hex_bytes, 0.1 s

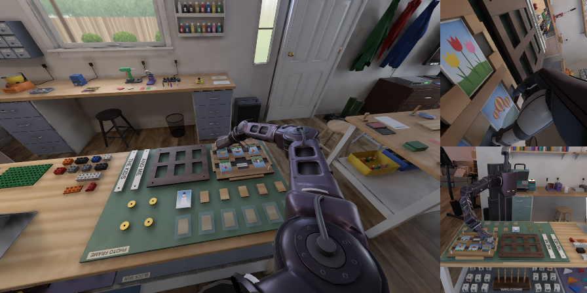R 8 530 575, -6 92 39, -99 0 -16, 43, tips 13 0 105, 12 74 105, 5 36 57, -8 35 51, -18 34 46. Base. Camera 567, 0 66 76, 100 0 0

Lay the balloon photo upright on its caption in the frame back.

7C67FE77C80080080077680380C7FF80181680080080081B8017FF8167FD7FF80C800800800
